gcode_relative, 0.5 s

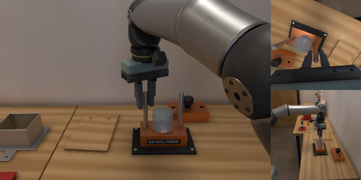R 530 300 124, 0 0 -100, -43 90 0, 22. Base. Camera -30 305 409, 91 3 -40, 3 -100 -2

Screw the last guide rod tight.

G91 G1 X-0.2 Y0.4 Z-0.1 A0.0 B0.0 C25.4 S22.0
